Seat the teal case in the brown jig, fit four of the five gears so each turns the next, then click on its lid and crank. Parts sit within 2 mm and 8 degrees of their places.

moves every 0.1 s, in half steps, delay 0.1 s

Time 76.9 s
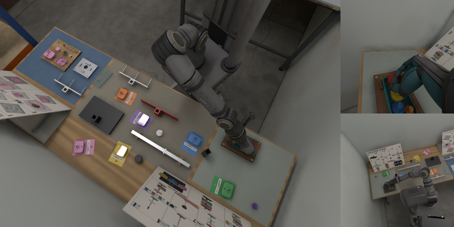C572 R579698279550586513525500403000t515529591i516546592m505537556e495622344

R499500502499500498500
R499502502498498494500
R499504502498498492500
R496504501498498492500
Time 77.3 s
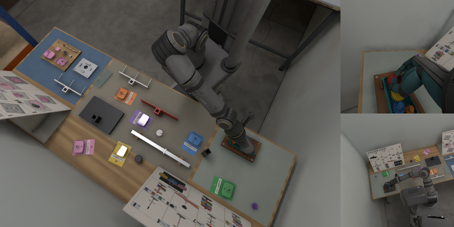C572 R579698279551585513526499403000t515529591i516546592m505537557e495622344

R498504501
R498506501
R499508502
R499508502
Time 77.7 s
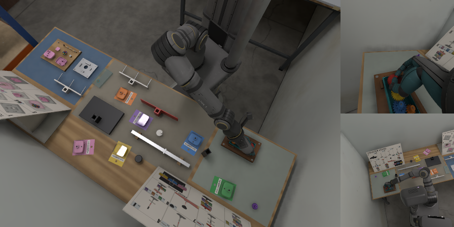C572 R579699279554584512526497404000t516529591i516546592m505537557e494623344

hold
hold
R496500501
hold
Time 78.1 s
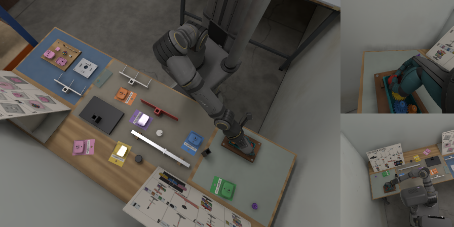C572 R579700279554584512527497404000t516529590i516546592m505537557e496622343

hold
R496500501499498498500t499503499
R496502501500496494500i501496498
R496502501500496492500m500500499
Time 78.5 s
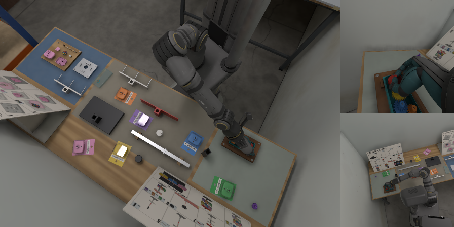C572 R579700279554583513527497404000t516529590i516547592m505537557e495622343

R496502501499496490500
R496500501499496490500
R496500501499496490500
R496502501502496491500
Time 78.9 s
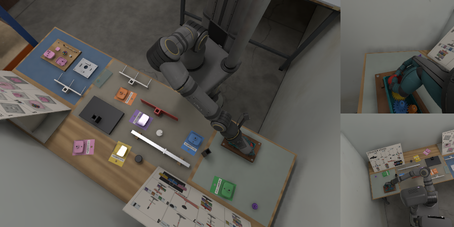C572 R579700279558580514529495405000t515529590i516547592m505537556e490627342

R496502501500496492500
R496502499499496490500
R496502501499496490500
R496502501501496489500
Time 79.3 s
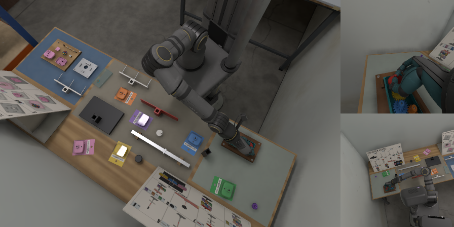C572 R579700279562577515531493405000t516529590i516547592m505537556e485634341

R496502501500496492500
R496502501500496492500
R496502501499496490500
R496502501499494490500
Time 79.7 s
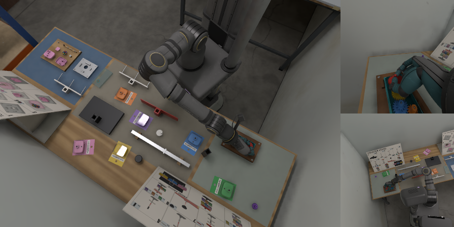C572 R579700279565574516533492406000t516529590i516547592m505537556e480642341

R496502499499494490500
R496502499500496492500
R494502500500496492500
R496502501500498494500
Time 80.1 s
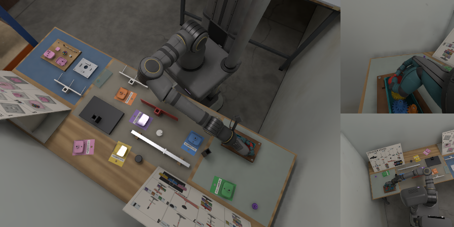C572 R579700279569570518535490407000t516529590i516547592m505537556e477651341

R496502501
hold
hold
R498498501
R500496500500502500500
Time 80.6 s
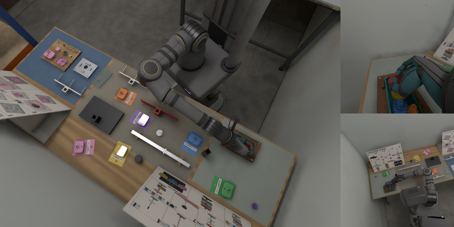C572 R579700279570569519536489407000t516529590i516547592m505537556e475655342

R500496500500508500500
R504504507501516502500
R501500504500520500500
R496496501500516500500
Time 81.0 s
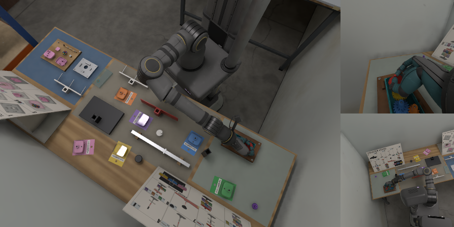C572 R579700279570569516532489406000t515529590i516546592m505537556e478647341

hold
hold
Rt499501499i500497498
hold
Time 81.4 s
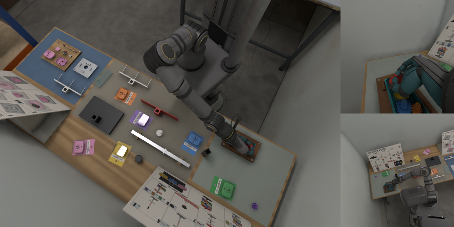C572 R579700279571569511525489404000t515529590i516546592m505537556e487631342

Rm500500501
hold
Rt499503499i501496498
hold
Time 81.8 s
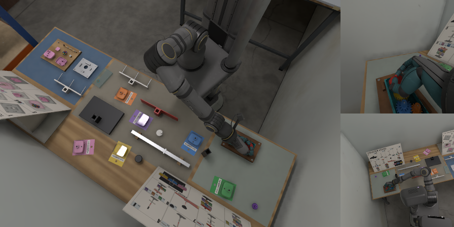C572 R579700279571569511525489404000t515528590i515546592m505537556e487630342

Rm500500499
hold
R500502506500506500500
R499498504499512498500e567434509
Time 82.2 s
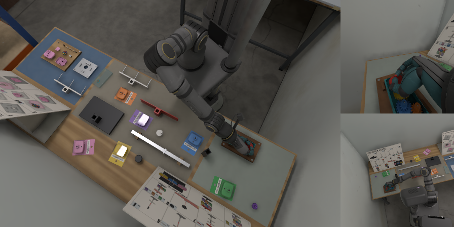C572 R579700279571569511525489404000t515529590i516546592m505537556e487630342

R496496501497514497500
R493494498498510492500
R494496500498504486500t500502500
R494498502496502480500t500501500i500497498
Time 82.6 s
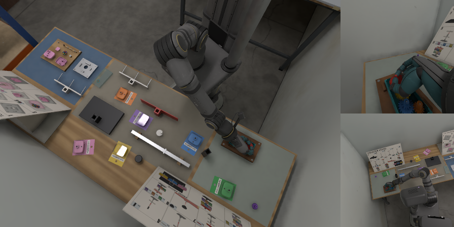C572 R579700279573568506519488402000t514529590i516546592m505537556e496622343

R494500502496500474500t500502499m500500501
R494500502496500472500i501496497
R494500502498500478500t500503499
Rm500501499
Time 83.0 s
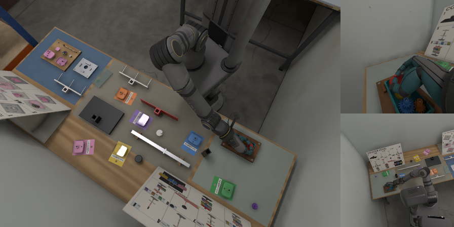C572 R579700279580560504517485403000t515529591i515546592m505536556e492627342

hold
hold
R496498501
R498496501
